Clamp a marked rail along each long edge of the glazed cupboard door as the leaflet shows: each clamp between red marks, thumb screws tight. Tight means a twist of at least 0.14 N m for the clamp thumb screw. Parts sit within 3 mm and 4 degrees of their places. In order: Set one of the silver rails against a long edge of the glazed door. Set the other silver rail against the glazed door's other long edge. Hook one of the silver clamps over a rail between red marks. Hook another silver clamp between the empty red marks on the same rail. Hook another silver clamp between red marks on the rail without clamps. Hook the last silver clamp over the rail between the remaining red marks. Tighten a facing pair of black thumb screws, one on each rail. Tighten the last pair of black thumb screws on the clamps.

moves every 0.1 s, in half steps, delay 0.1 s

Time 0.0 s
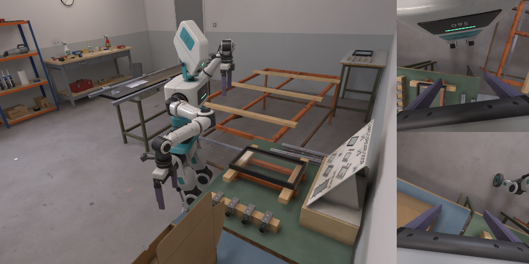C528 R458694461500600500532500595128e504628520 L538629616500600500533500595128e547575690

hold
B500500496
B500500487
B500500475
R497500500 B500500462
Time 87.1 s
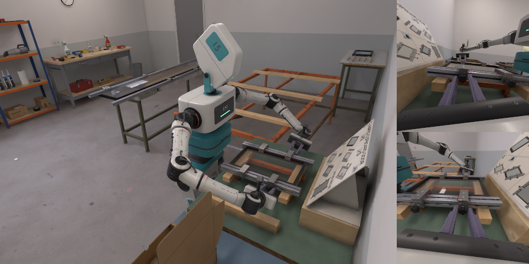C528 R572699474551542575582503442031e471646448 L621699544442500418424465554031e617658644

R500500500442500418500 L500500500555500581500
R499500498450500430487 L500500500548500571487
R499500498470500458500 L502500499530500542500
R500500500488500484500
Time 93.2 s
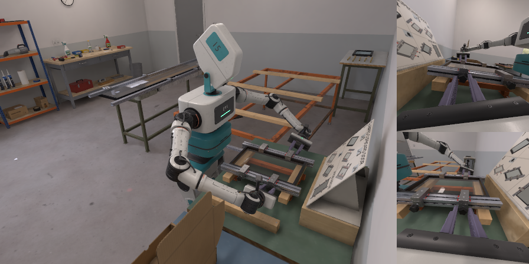C528 R573700475553542574582500442031e470646448 L622699544442500418425462553030e617658644

R500500500443500420500e430512515 L500502500555500581500e507486490
R500500500453500433487 L499500498547500567487
R500502497472500461500 L499500498528500539500
hold
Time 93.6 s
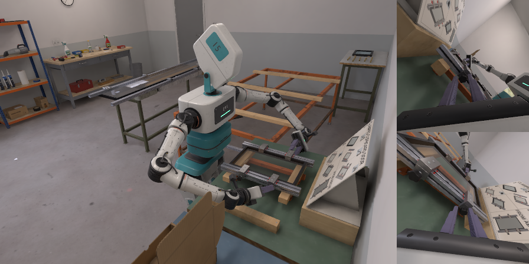C528 R572699475576532557561433457031e454648451 L622699544442500418464410525030e618655642

hold
R501500502
hold
R501500502505500507500 L502500499497500492494
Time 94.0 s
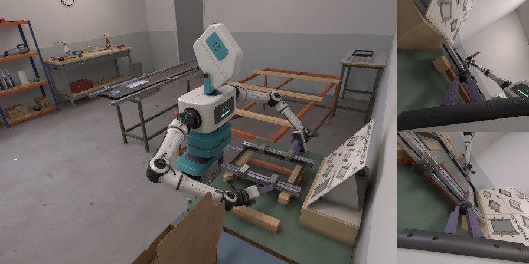C528 R572700474577530556557428460023e453649452 L621699544442499418470407522023e618655642

R501500502523498533495 L502500499478500466500
R501500502544498559500 L501502502459498439500
R501500502554500577500 L501504502446498423500
R501500502560502588500e587482485 L501502502441500414500e495510506
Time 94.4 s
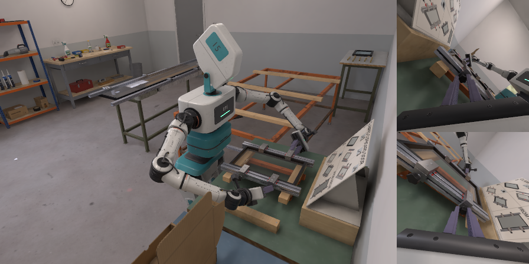C528 R572699474569537563571451450023e458647450 L621699544442500418449422536023e618656643

R501502502563502592500 L503500500439500411500
R503502500564502594500 L501500502438500409500
R501502502561502589500 L501502502439500414500e495514503
R503500500556500583500 L501502502442500418500
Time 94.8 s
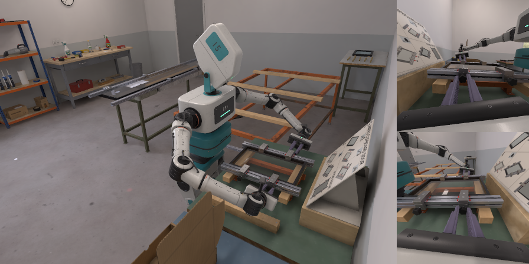C528 R572699475542540582578530445023e480646448 L621699544442500418419491557023e616659645

R503500500547500570510 L501502502453500430510
R501500502525500539508 L501500502475500461508
R501502502506502513500 L501500502492500489500
hold
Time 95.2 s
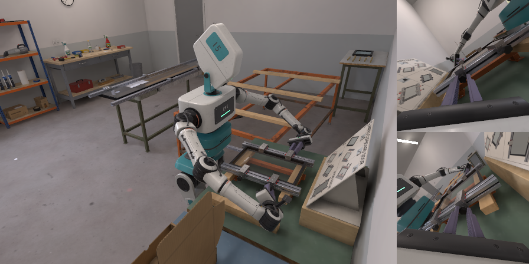C528 R573699474525526593552578464023e500652453 L622699544442500418428547551029e615661646

R501502502
hold
R499500498493500490500 L499498498507500510500
R499502498471500459500e444468476 L497498500528500539500
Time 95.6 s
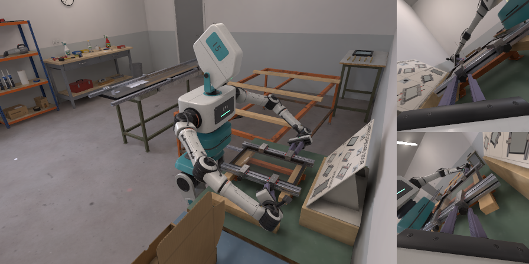C528 R573699475526527593551578463031e499652453 L622699544442500418428547551031e615661645

R500502497453500430500 L498500501547500567500
R499500498443500416500 L498500501556500583500e509484491
R500498500436500410500 L500500500561500589500
R502498499435500409500 L502498499565500591500
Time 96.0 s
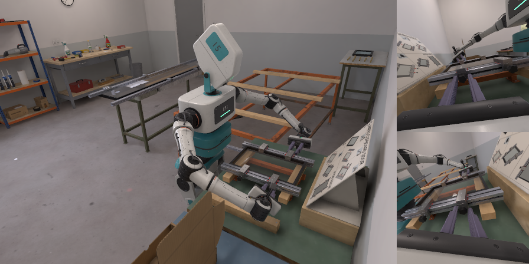C528 R573700475540539583577535446031e482646448 L621699544442500418418496558031e616659645

R500498500437500408500e398504509 L500498500564500590500
R500498500441500414500 L500500500559500583500
R500500500447500422500 L500500500553500578500
R499500498457500440487 L500500500543500560487e505486494
